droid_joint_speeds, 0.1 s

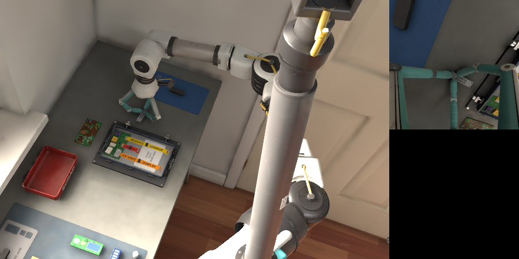R joints 106 37 -104 71 -83 80 95, 682 -192 764, 0 0 -100, -47 88 0, 13, tips 0 -11 166, 13 6 167, -12 6 167. Torso joints 207. Camera -29 344 2037, 37 -42 -83, -62 -77 11

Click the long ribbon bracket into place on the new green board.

[0.04, 0.02, 0.01, 0.05, 0.01, 0.04, 0.02, 0.95, 0.000, 0.000, 0.000, 0.000, 0.000, 0.000, 0.000, 0.000, 0.000, 0.000]
